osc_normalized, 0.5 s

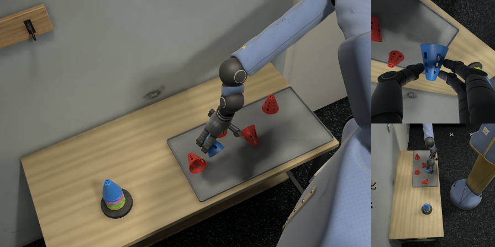R 603 -260 210, 29 11 -95, 7 99 14, 36, tips 0 -32 176, 15 31 178, -15 22 177. Base. Camera 55 487 1570, 39 -45 -80, -82 -57 -8

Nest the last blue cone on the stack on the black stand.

[0.423, 0.619, 0.129, -0.035, -0.513, 0.147, 0.72, 0.000, 0.000, 0.000, 0.000, 0.000, 0.000, 0.000, 0.000, 0.000, 0.000, 0.000, 0.000]
